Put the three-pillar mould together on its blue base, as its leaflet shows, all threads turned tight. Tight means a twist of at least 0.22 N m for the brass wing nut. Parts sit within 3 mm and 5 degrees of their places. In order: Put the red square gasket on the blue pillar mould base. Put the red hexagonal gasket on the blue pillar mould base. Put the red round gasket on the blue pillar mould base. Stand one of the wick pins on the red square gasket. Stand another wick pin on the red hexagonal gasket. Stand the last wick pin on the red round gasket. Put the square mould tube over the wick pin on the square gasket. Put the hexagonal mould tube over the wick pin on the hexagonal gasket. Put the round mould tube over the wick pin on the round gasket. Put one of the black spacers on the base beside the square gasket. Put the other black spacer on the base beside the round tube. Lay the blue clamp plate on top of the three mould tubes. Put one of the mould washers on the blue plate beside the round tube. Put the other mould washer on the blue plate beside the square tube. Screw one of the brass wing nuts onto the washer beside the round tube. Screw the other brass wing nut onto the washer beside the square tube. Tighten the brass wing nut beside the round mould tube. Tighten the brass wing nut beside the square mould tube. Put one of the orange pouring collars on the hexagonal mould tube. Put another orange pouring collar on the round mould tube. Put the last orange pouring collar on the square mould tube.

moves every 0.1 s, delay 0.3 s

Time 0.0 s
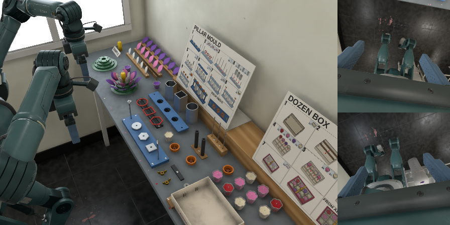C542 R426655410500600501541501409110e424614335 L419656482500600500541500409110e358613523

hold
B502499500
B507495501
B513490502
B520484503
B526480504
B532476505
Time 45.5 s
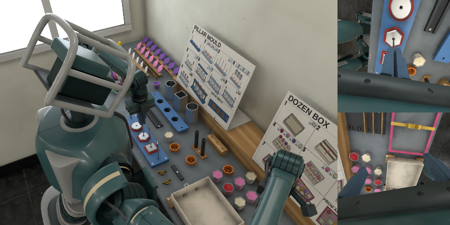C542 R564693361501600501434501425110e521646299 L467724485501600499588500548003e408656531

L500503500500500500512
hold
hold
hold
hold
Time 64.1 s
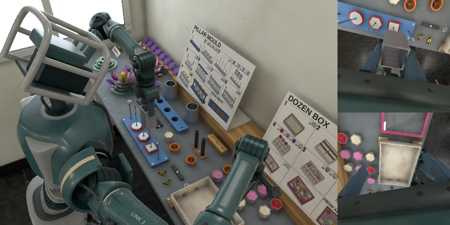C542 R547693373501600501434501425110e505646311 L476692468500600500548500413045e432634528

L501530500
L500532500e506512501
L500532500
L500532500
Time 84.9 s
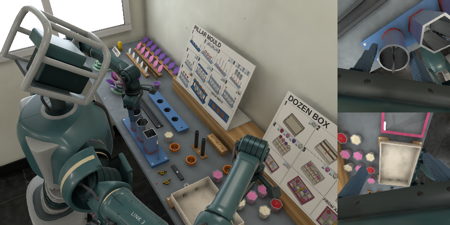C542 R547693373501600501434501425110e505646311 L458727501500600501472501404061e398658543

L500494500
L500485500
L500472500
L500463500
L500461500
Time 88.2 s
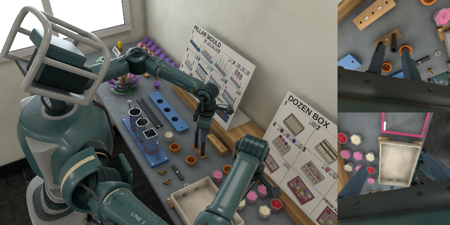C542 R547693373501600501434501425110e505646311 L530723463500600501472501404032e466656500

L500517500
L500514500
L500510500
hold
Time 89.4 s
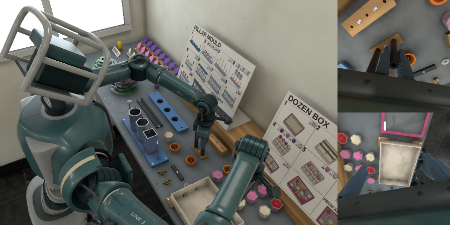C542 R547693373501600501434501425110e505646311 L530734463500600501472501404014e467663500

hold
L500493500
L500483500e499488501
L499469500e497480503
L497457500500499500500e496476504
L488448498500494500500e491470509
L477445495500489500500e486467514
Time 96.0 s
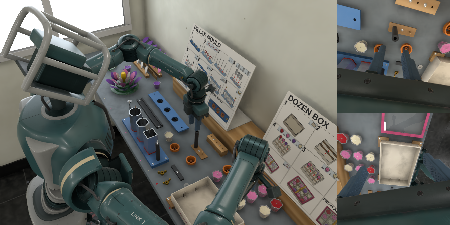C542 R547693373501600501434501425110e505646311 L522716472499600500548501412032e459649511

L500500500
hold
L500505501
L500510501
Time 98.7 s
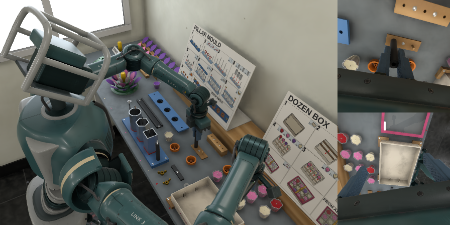C542 R547693373501600501434501425110e505646311 L524734474500600501548501412014e461658509

L489452506
L480449512
L468454518
L457462524e460476531
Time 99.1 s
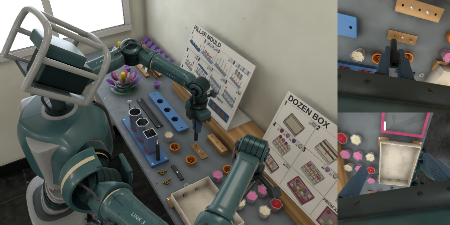C542 R547693373501600501434501425110e505646311 L523720474500600501548501412014e460652510

L449475528e453483534
L444487531e448492534
L442496532e444498532
L442500532
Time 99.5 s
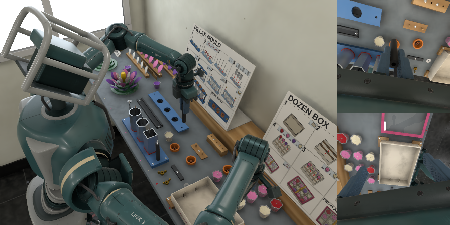C542 R547693373501600501434501425110e505646311 L508702483501600501548500412014e447641521

L442501532
L442501532
L443501532
L445501531
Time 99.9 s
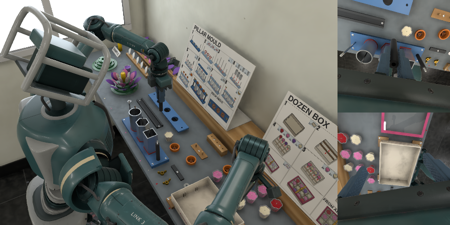C542 R547693373501600501434501425110e505646311 L484700496501600501548500412014e423640535

L452501526
L461501521
L474501515
L484501509
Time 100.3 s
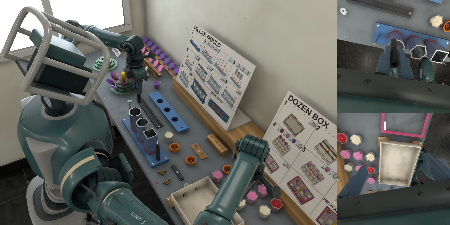C542 R547693373501600501434501425110e505646311 L460700510501600500548500412014e396647541

L493501504
L498500502
hold
L500500500
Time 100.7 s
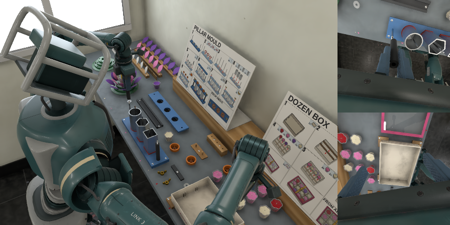C542 R547693373501600501434501425110e505646311 L450700515500600501548501412014e381653541

L500501500
L500504501
L500507501
L500507501
L500506501
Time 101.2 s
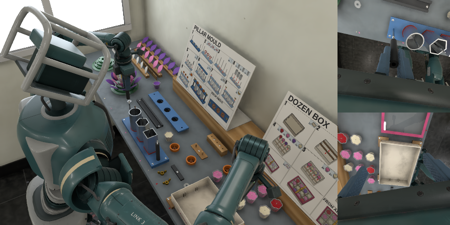C542 R547693373501600501434501425110e505646311 L450700515500600501548501412014e380653541

L500506500
L500508500e498500500
L500513500e498500500
L500518500e499501500
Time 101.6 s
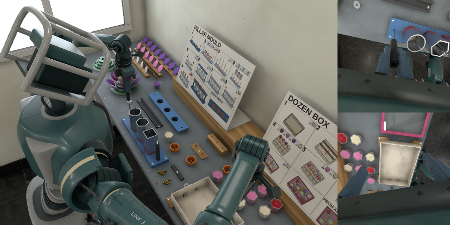C542 R547693373501600501434501425110e505646311 L450703516500600501548501412014e380654541

L500521500
L500523500
L500523500
L500523500
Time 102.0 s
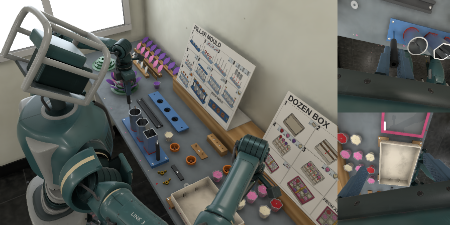C542 R547693373501600501434501425110e505646311 L450707516500600501548501412014e380654541

L500523500
L500523500
L500523500
L500522500
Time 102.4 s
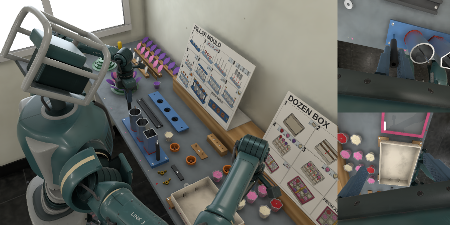C542 R547693373501600501434501425110e505646311 L450718516499600500548501412014e380657541

L500518500
L500513500
hold
L500502500
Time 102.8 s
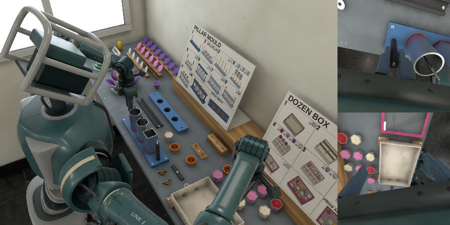C542 R547693373501600501434501425110e505646311 L450728516500600501548501412014e381659541

hold
hold
L500502500500500500510
L500502500500500500508
hold
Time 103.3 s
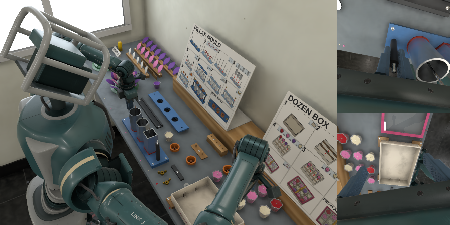C542 R547693373501600501434501425110e505646311 L450731516500600501548501412014e382659542

L500499500
hold
hold
hold
L500494500
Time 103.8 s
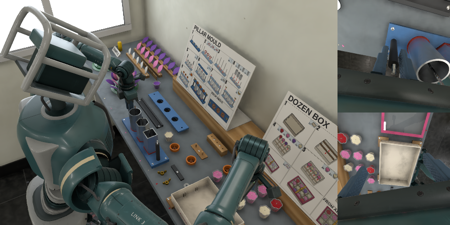C542 R547693373501600501434501425110e505646311 L450731516500600501548501412022e382660542

L500486500
L500472500
L500461500
L502456501500498500500
L504458502500495500506e502486499
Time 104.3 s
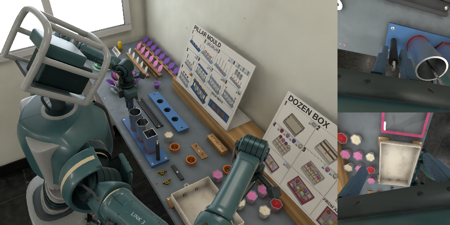C542 R547693373501600501434501425110e505646311 L450728516500600501548501412022e381659541

L511467504500488500500
L518479506499481500515
L525490509499473501500
L530497510500468500510
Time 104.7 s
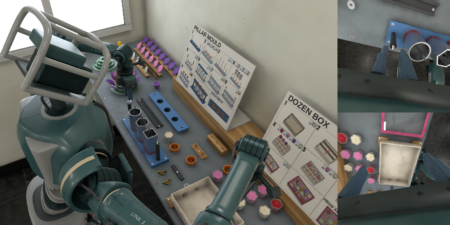C542 R547693373501600501434501425110e505646311 L451711516500600501551501414023e380655541

L534500511500464500500
L535501512500463500510
L535500513500462500500e532489498
L536501513501462499509
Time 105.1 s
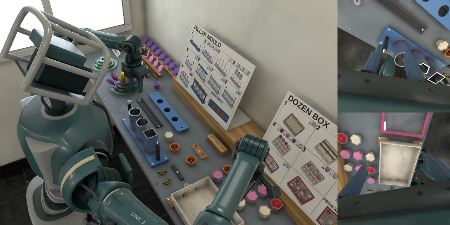C542 R547693373501600501434501425110e505646311 L461705519500600500579501439047e390650542

L536505513501462499500
L534513512500463500509
L530523511500467500500
L525533509501473499500
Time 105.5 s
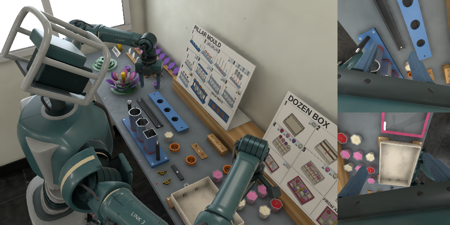C542 R547693373501600501434501425110e505646311 L476705525499600501599501490065e403646541

L517537506501481499500
L511535504500488499500
L505526502
L501516501500498500500e504502499
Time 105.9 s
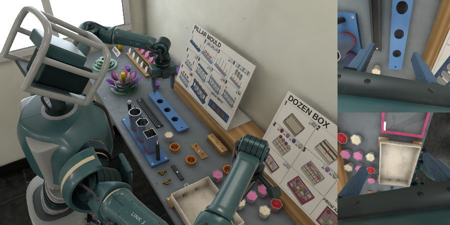C542 R547693373501600501434501425110e505646311 L489715529499600501593501538074e416648539

L500507500e503499499
hold
hold
hold
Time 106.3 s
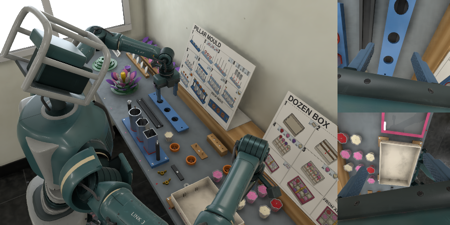C542 R547693373501600501434501425110e505646311 L492726530499600501588501548074e420652539

L499505500
L499511500
L499519500500501500500
L500525500
L500529501
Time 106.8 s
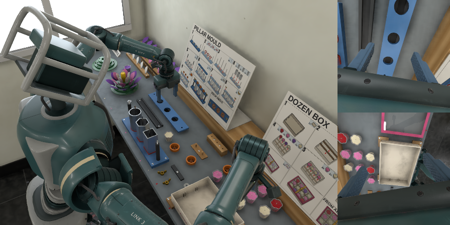C542 R547693373501600501434501425110e505646311 L492727530499600501588500548074e420653539

L500528501500500499500
L500524500
L499519500
L500513500
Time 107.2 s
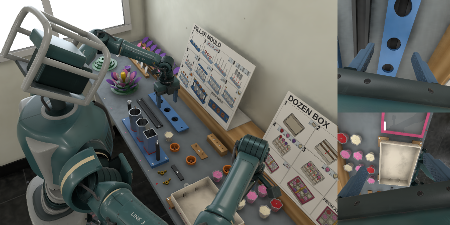C542 R547693373501600501434501425110e505646311 L492737530499600501588501547074e422657539

L500509500
hold
hold
hold
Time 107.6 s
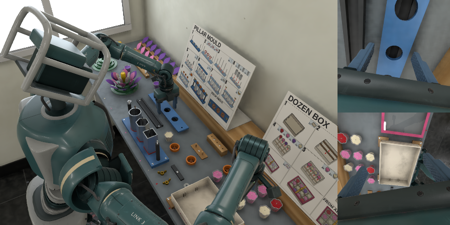C542 R547693373501600501434501425110e505646311 L491746530500600501588500547074e423661539

L500500500500500500460
L500500500500500500460
L500500500500500500460
L500500500500500500460
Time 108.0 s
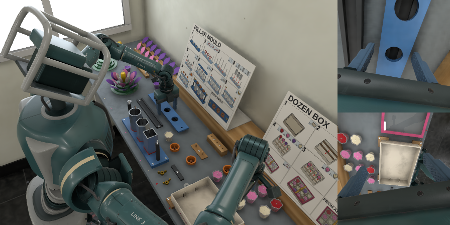C542 R547693373501600501434501425110e505646311 L492747530500600501588500547074e423661539

L500500500500500500460
L500500500500500500490
L500500500500500500490
L500500500500500500490
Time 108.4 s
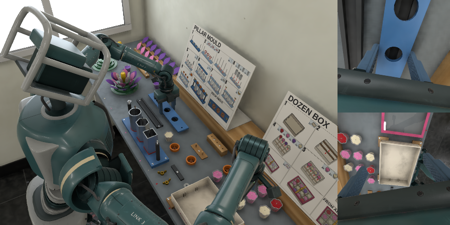C542 R547693373501600501434501425110e505646311 L492747530500600501588500547056e423661539

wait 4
L500494500
L500487499
L500473494
L499460487e493481501
L497451477e493476500
L495448466e495474498
L493448454e501474495
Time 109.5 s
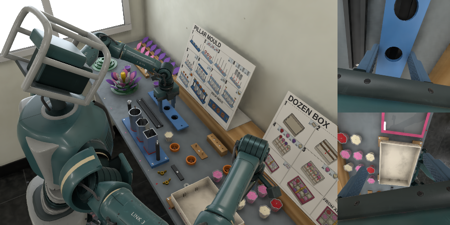C542 R548693373501600501434501425110e505646311 L491741529500600501588500547056e422659539

L492452446500500501500e505475493
L492465450e509479492
L494479458
L496490471
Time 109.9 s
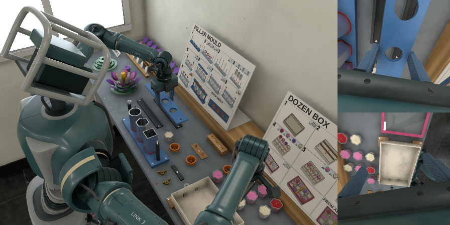C542 R547693373501600501434501425110e505646311 L490720516500600501588499548056e420648538

L498496482
L499499492
hold
hold
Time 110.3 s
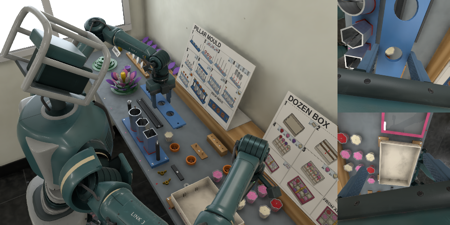C542 R547693373501600501434501425110e505646311 L487709498500600501588500548056e423642535

hold
L497499498
L492499496
L485499492
L479499488
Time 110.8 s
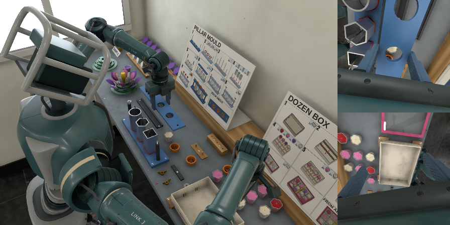C542 R547693373501600501434501425110e505646311 L487709496500600501588500548056e424642535

L474499485
L472499483
L474499484
L477499487
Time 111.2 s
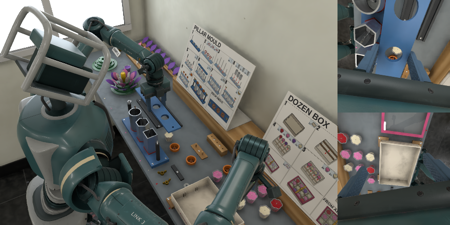C542 R547693373501600501434501425110e505646311 L481710493500600501588500548056e421642536

L484501491
L490504494e497499501
L496511497e502502500
L499516499e503505501
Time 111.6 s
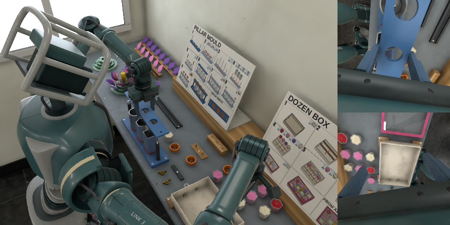C542 R547693373501600501434501425110e505646311 L470709486500600501588499548056e417641537

L499515500e503506501
L500510500e502504501
L500506500e501503501
L500506500e502504500
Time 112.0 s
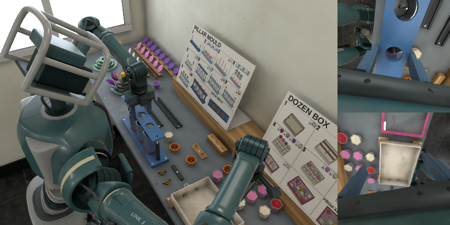C542 R547693373501600501434501425110e505646311 L467714485500600501588500548056e417643538

L500506500e501501500
L500506500
L500506500
L500507500
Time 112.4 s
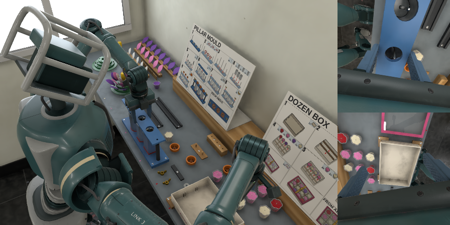C542 R547693373501600501434501425110e505646311 L467718485500600501588500548056e418644538

L500506500
L500504500
hold
hold
